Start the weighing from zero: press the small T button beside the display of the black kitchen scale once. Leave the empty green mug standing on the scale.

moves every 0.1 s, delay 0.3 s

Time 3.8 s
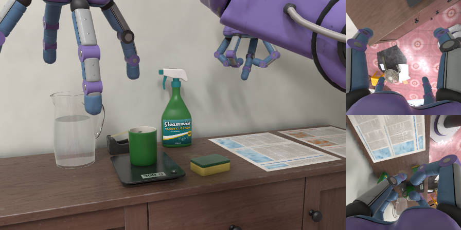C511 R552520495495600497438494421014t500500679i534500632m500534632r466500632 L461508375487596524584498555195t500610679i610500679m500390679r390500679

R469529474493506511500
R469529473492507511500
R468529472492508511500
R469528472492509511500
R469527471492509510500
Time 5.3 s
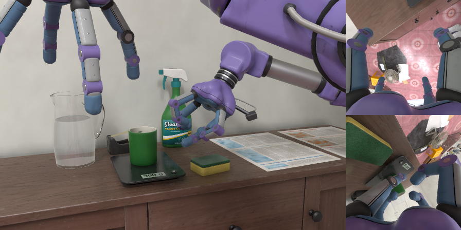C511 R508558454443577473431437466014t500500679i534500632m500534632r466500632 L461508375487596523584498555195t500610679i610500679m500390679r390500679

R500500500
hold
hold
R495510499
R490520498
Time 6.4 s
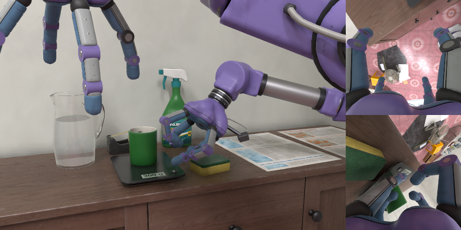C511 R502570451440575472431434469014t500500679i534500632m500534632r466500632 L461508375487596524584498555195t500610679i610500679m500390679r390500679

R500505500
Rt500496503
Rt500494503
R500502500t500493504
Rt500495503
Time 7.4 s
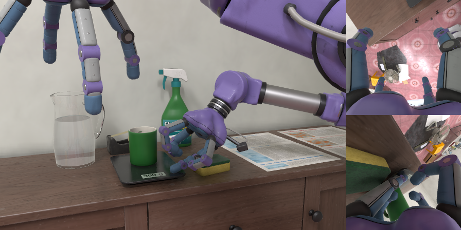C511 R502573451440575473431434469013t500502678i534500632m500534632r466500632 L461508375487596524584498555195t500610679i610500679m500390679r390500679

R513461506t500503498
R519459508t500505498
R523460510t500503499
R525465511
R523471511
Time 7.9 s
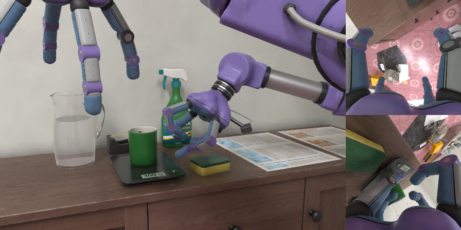C511 R506558453440575473431434469017t500498679i534500632m500534632r466500632 L461508375487596524584498555195t500610679i610500679m500390679r390500679

R519478509
R514485506
R508491503
hold
hold
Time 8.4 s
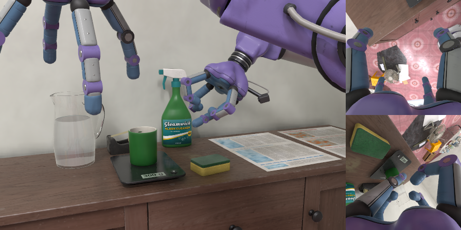C511 R518542458440575473431434469015t500500679i534500632m500534632r466500632 L461508375487596524584498555195t500610679i610500679m500390679r390500679

hold
hold
Rt500499500i500500501r500500501
Rt500484506i504500513m500504513r496500513
Rt500448513i524500537m500524537r476500537
Rt500421508i555500545m500555545r445500545
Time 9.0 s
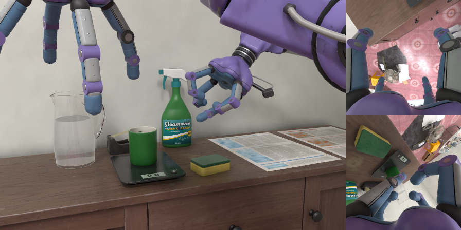C511 R519541458440575473431434469015t500500679i534500632m500534632r466500632 L461508375487596524584498555195t500610679i610500679m500390679r390500679

R501500500t500414494i568500530m500568530r432500530
Rt500445489
Rt500470490i525500499m500525499r475500499
Rt500489495
hold
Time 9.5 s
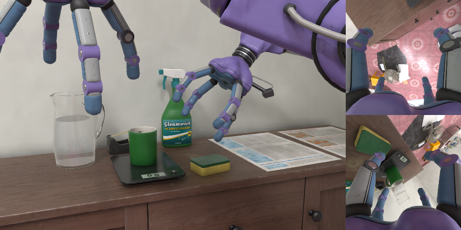C511 R519541458440575473431434469181t500401684i602500680m500602681r398500680 L461508375487596524584498555195t500610679i610500679m500390679r390500679

Rt500497499
Rt500499500
hold
Rt500501500
hold
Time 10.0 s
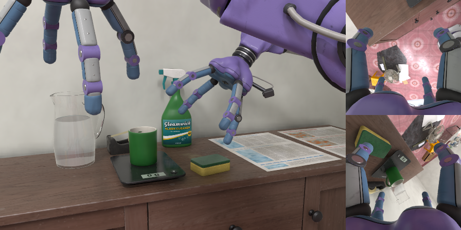C511 R519541458440575473431434469195t500389679i610500679m500610679r390500679 L461508375487596524584498555195t500610679i610500679m500390679r390500679

hold
hold
hold
hold
hold
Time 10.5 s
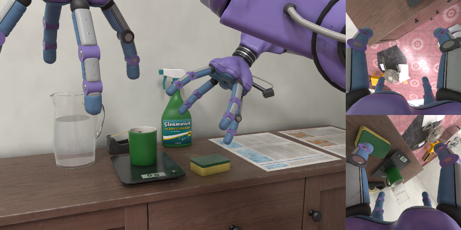C511 R519541458440575473431434469195t500390679i610500679m500610679r390500679 L461508375487596524584498555195t500610679i610500679m500390679r390500679

hold
hold
hold
hold
hold
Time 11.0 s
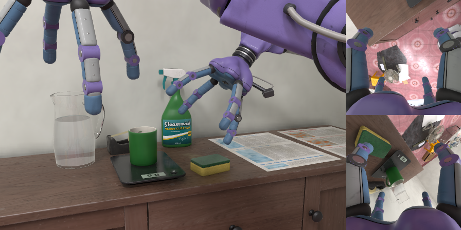C511 R519541458440575473431434469195t500390679i610500679m500610679r390500679 L461508375487596524584498555195t500610679i610500679m500390679r390500679

done
